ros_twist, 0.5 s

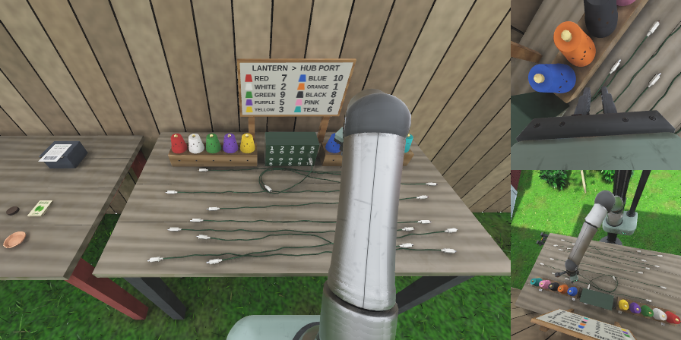R 681 -217 107, 29 -20 -94, -74 -67 -9, 19. Base. Head 0 46. Camera 13 150 704, 70 0 -72, 0 -100 0

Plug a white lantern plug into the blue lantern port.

twist: {linear: {x: 0.002, y: -0.098, z: -0.040}, angular: {x: 0.13, y: 0.00, z: -0.66}}
gripper: {position: 0.019}
cmd_vel: {linear: {x: 0.000, y: 0.000}, angular: {z: 0.000}}
head: {pan: 0.00, tilt: 0.00}
